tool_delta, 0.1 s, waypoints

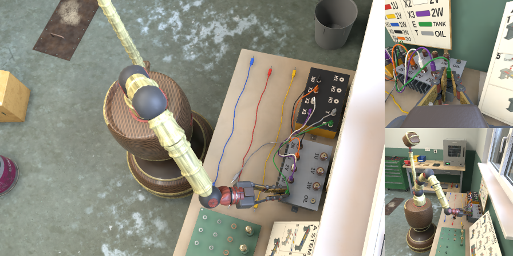R 54 1668 386, 92 39 11, 11 1 -99, 12. Camera 1788, -15 92 37, 99 17 0

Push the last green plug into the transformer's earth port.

R500500500500499500507
